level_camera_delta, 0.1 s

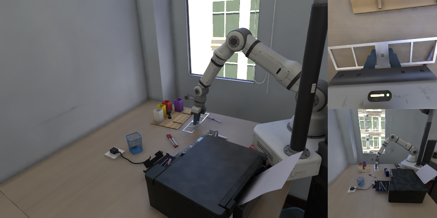R 136 736 1337, -15 98 10, 53 -1 85, 31. Base. Camera 785, -4 43 90, 100 9 0

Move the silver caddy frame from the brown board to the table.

R504522494500500500495 B500500500
